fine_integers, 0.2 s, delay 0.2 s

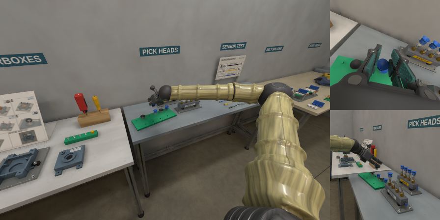R 842 -350 991, 80 2 -60, 3 -100 0, 28. Camera 127 -44 1424, 73 -41 -55, -50 -87 0
84222,-35031,99092,-27995,-361,-13983,2785

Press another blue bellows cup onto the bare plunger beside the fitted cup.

83252,-43988,102522,-28151,339,-14067,7
